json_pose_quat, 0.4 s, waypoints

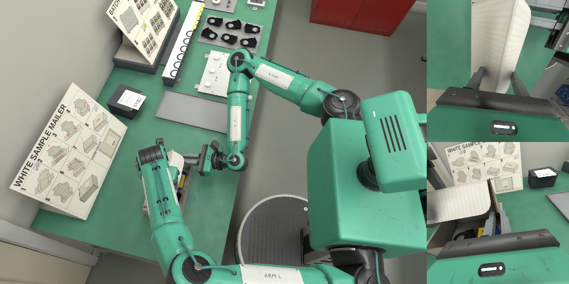R 567 -151 110, 96 -6 -27, -7 -100 -2, 12. L 606 -27 156, -7 1 -100, -100 6 7, 62. Base. Camera 426 306 1143, 3 -47 -88, -99 -11 2
{"right": {"position": [0.567, -0.151, 0.110], "rotation": [0.013, 0.796, -0.034, 0.604], "gripper": 0.012}, "left": {"position": [0.606, -0.027, 0.156], "rotation": [0.022, 0.685, -0.728, -0.026], "gripper": 0.062}, "base": [0.000, 0.000, 0.000]}

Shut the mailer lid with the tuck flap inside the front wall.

{"right": {"position": [0.527, -0.169, 0.123]}, "left": {"position": [0.600, -0.025, 0.148], "rotation": [-0.011, 0.686, -0.728, 0.004], "gripper": 0.058}}
